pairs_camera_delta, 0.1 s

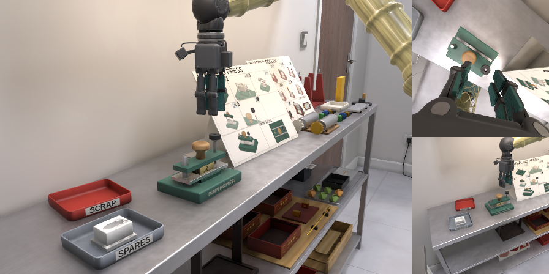R 13 -77 944, 1 97 26, 34 -24 91, 48. Camera 373, -1 -97 -26

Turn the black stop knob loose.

position x=+1 y=+6 z=+4 rotation rx=+0.0 ry=+0.5 rz=+0.1 grip=-6
